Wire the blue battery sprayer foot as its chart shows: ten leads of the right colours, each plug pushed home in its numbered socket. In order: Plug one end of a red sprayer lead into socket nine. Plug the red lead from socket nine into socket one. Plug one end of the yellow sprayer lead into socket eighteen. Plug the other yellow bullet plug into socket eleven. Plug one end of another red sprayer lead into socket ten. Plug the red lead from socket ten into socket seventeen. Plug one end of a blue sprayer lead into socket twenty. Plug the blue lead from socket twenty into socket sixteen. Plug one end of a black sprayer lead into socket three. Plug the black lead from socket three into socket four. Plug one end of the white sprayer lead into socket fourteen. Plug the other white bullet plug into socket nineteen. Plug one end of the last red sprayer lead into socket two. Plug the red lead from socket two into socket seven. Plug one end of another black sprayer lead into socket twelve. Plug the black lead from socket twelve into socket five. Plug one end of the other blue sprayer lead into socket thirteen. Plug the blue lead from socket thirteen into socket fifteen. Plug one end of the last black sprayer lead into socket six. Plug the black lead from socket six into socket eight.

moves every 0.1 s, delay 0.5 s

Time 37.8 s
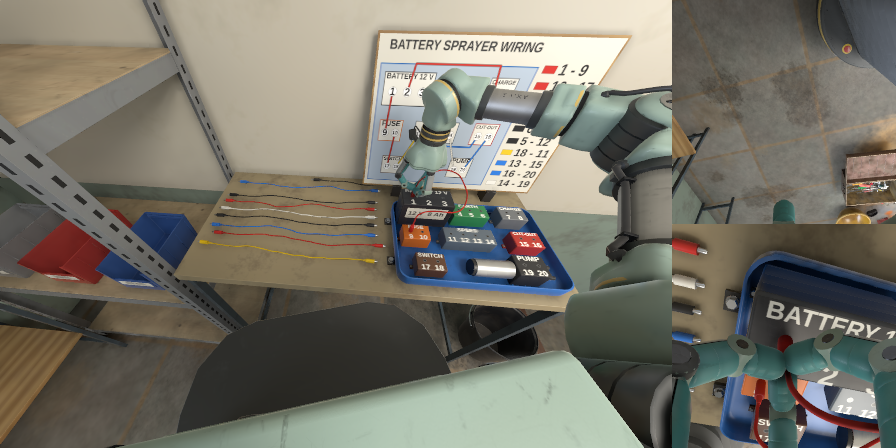C551 R551604368500600500594500466002t500492631i509503632m492504632e603539321 L395552265500600500598500518142t500582647i571459647m429459647e355530221 E490550

R491467502i501501500m499500500
R483455505
R478449505500502500500
R477452498500512498500
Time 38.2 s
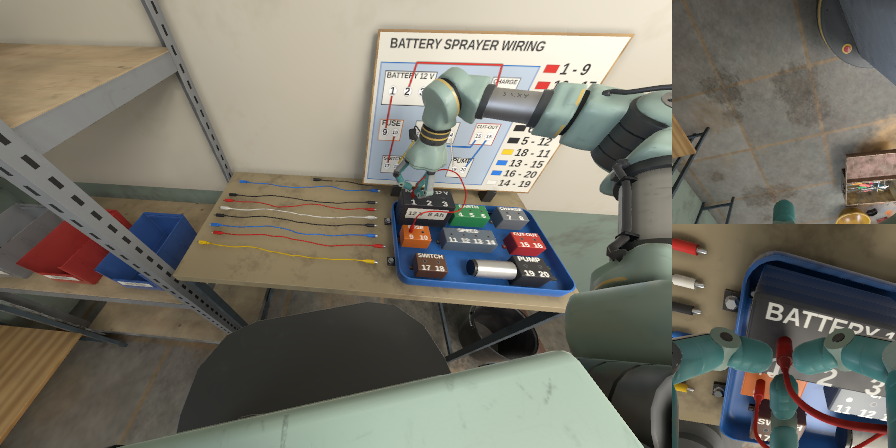C551 R551604368500600500594500466015t500484632i513507631m487507632e603539320 L395552264500600500598500518142t500582647i571459647m429459647e355530220 E490550

R479460489500524495500
R479474480501537493500
R478487474502546491500
R477501471503551490500
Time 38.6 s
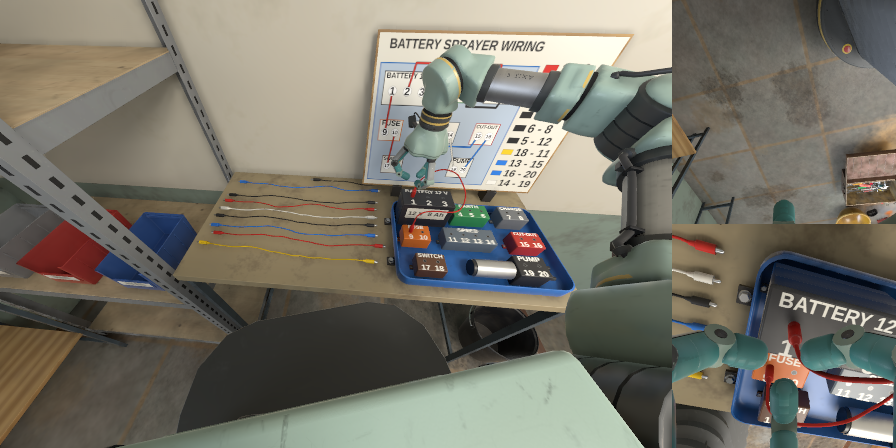C551 R548594369500600500594500466023t500480633i517510632m483510633e600535321 L395552264500600500598500518142t500582647i571459647m429459647e355530220 E490550

R477510471505553489500
R477518472506553489500
R478522473508553489500
R480524475509553489500
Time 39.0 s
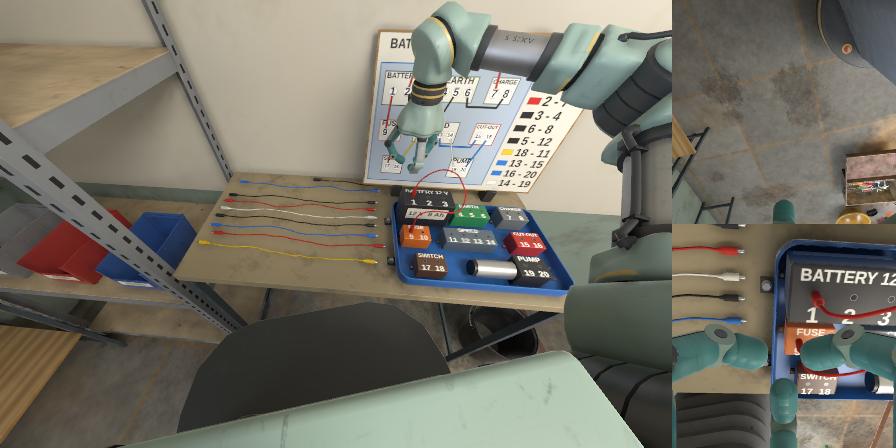C551 R541582366505600500582496443023t500480633i517510632m483510633e594526322 L395552264500600500598500518142t500582647i571459647m429459647e355530220 E490550

R481525475511552489500
R481526476512552489500
R481527475514552489500
R480526476515551489500
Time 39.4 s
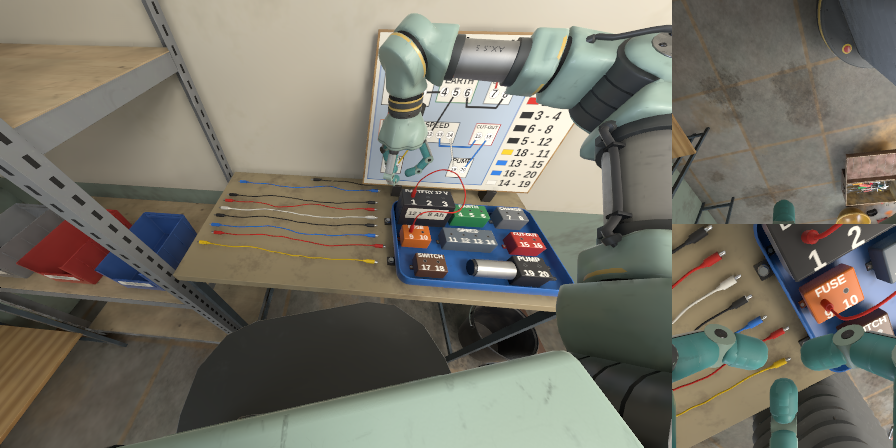C551 R534585357516599499538493408023t500480633i517510632m483510633e588526326 L395552264500600500598500518142t500582647i571459647m429459647e355530220 E490550

R481526476517551489500e468529514
R481526476518550489500
R481526476520550489500e464526511
R481526476521549488500e461520509
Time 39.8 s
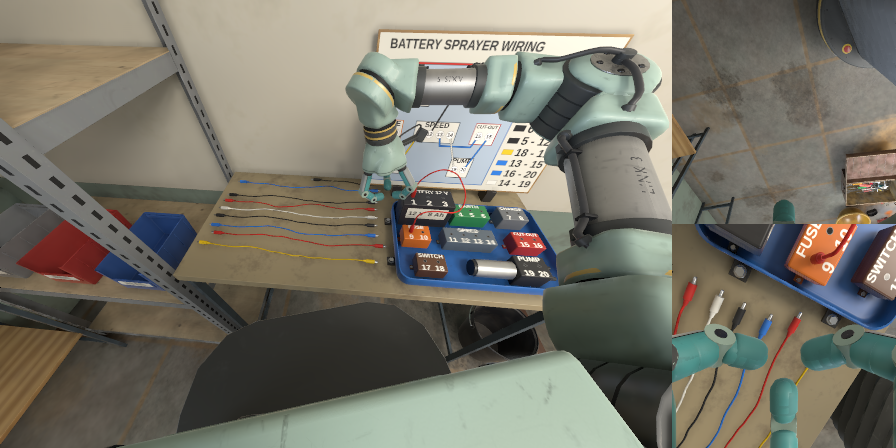C551 R528594350527596498482503402023t500480633i517510632m483510633e580531330 L395552264500600500598500518142t500582647i571459647m429459647e355530220 E490550

R481527476522548488500e459515507
R482528476523548488500e459514505
R482528477524545489500e461520504
R484528479519535491500
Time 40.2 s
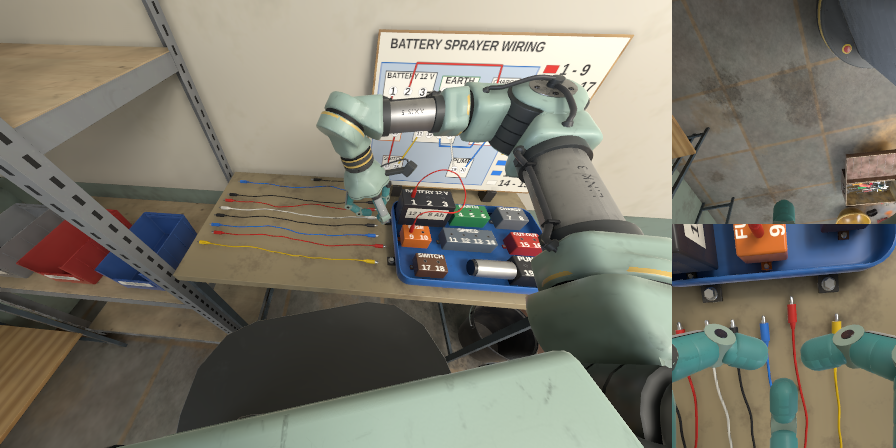C551 R522602342538593497435524428023t500480633i517510632m483510633e570540335 L395552264500600500598500518142t500582647i571459647m429459647e355530220 E490550

R487526482513523494500
R492519487507512497500
hold
hold
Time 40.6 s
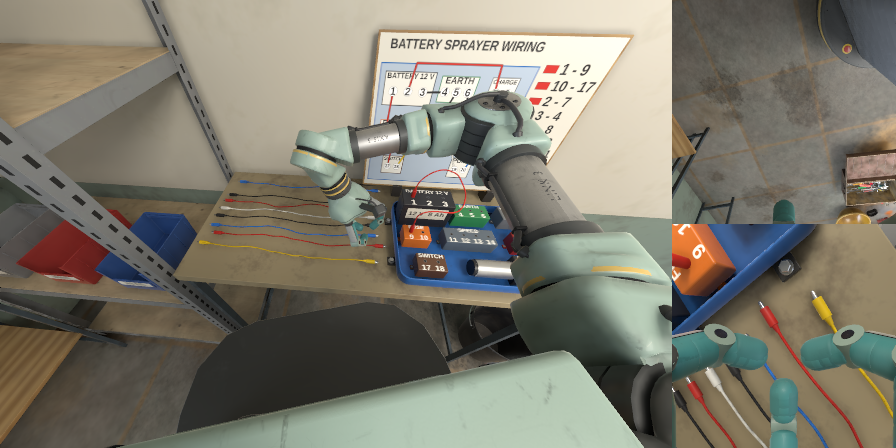C551 R516610335548588496414546477023t500480633i517510632m483510633e558545337 L395552264500600500598500518142t500582647i571459647m429459647e356530220 E490550

hold
hold
R510510498500501500500
R518519498500503500500
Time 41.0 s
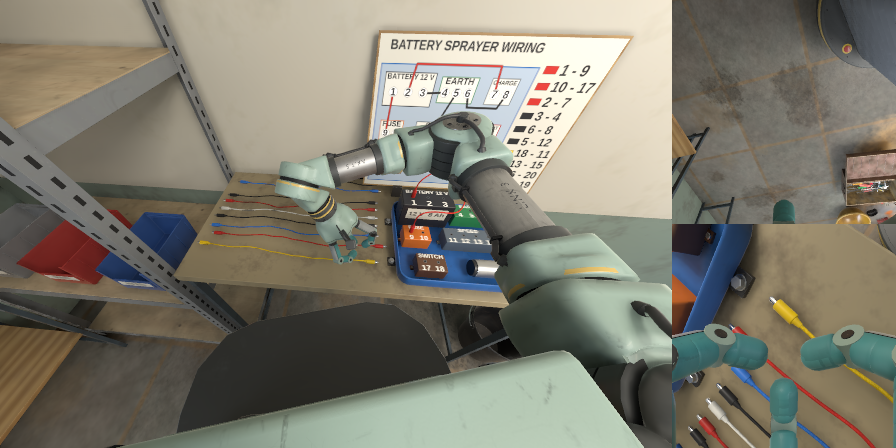C551 R512619330553585496416553507023t500480633i517510632m483510633e549553338 L395552264500600500598500518142t500582647i571459647m429459647e356530220 E490550

R523526497
R521525498500503501500
R515521498
R509516498
R505514498500501500500
